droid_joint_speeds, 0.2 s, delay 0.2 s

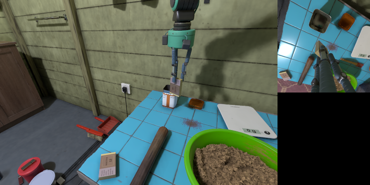R joints -16 49 35 60 0 36 -33, 818 231 208, 0 0 -100, 76 -65 0, 27. Torso joints 156. Camera 238 291 451, 86 18 -48, 18 -98 -5

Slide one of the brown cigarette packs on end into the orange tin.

[0.01, 0.31, -0.23, -0.35, 0.02, 0.27, -0.63, 0.81, 0.000]
